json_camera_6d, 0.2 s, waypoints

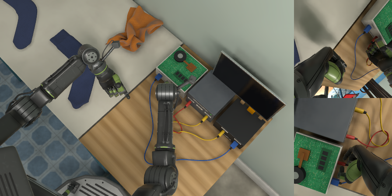R 93 -37 1366, -17 -46 87, 45 75 49, 11, tips 18 29 106, 18 65 108, 6 43 74, -10 40 66, -22 39 60. L -77 -6 1292, 61 79 -3, 0 -4 -100, 0, tips 21 -44 80, 17 -48 125, 6 -44 74, -10 -40 66, -22 -39 59. Base. Camera 1294, 0 -36 -93
{"right": {"position": [0.093, -0.037, 1.366], "rotation": [0.875, -0.477, -0.084, 0.454, 0.746, 0.488], "gripper": 0.011, "thumb": [0.018, 0.029, 0.106], "index": [0.018, 0.065, 0.108], "middle": [0.006, 0.043, 0.074], "ring": [-0.010, 0.040, 0.066], "little": [-0.022, 0.039, 0.060]}, "left": {"position": [-0.077, -0.006, 1.292], "rotation": [0.794, -0.608, 0.019, -0.003, -0.036, -0.999], "gripper": 0.000, "thumb": [0.021, -0.044, 0.080], "index": [0.017, -0.048, 0.125], "middle": [0.006, -0.044, 0.074], "ring": [-0.010, -0.040, 0.066], "little": [-0.022, -0.039, 0.059]}, "base": [0.000, 0.000, 0.000]}

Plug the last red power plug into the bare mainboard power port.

{"right": {"position": [0.093, -0.028, 1.344], "rotation": [0.875, -0.478, -0.084, 0.454, 0.745, 0.488], "gripper": 0.014, "thumb": [0.017, 0.026, 0.106], "index": [0.018, 0.068, 0.107], "middle": [0.006, 0.044, 0.074], "ring": [-0.010, 0.040, 0.066], "little": [-0.021, 0.039, 0.060]}, "left": {"position": [-0.077, -0.006, 1.292], "rotation": [0.794, -0.608, 0.020, -0.002, -0.035, -0.999], "gripper": 0.000, "thumb": [0.021, -0.045, 0.080], "index": [0.017, -0.048, 0.125], "middle": [0.006, -0.044, 0.074], "ring": [-0.010, -0.040, 0.066], "little": [-0.022, -0.039, 0.060]}, "base": [0.000, 0.000, 0.000]}
